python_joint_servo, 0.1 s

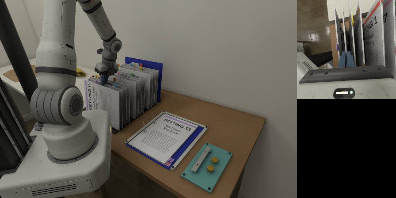R joints -69 24 122 36 42 90, 133 430 206, -38 11 -92, 72 66 -22, 3. Torso joints 583. Base. Camera 280 -510 609, 8 87 -49, 99 -14 -8
arm.servo_j([-1.201, 0.411, 2.133, 0.627, 0.734, 1.573])
arm.gripper.move(0.003)
torso.move(0.583)
base.move(0.000, 0.000, 0.000)

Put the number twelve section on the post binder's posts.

arm.servo_j([-1.193, 0.375, 2.121, 0.597, 0.776, 1.607])
arm.gripper.move(0.000)
